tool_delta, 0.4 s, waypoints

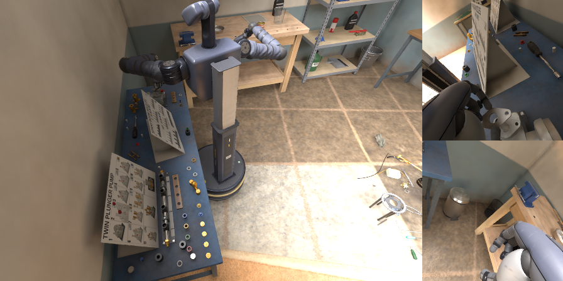R 188 819 1619, 1 100 0, -86 0 50, 18, tips 15 24 124, 15 70 125, 6 43 74, -10 41 66, -21 39 59. L -453 923 1269, -15 98 -10, -37 3 93, 18, tips 17 -24 107, 17 -69 108, 6 -45 62, -10 -42 56, -22 -42 51. Base. Camera 1860, -3 77 63, 100 4 0

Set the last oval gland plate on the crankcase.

R500500500500500500501t500500500i500499500m500500500r500500500l501500500 L500501505499500501485t500496498i501506498m500500500r500500500l500500500 B500500500
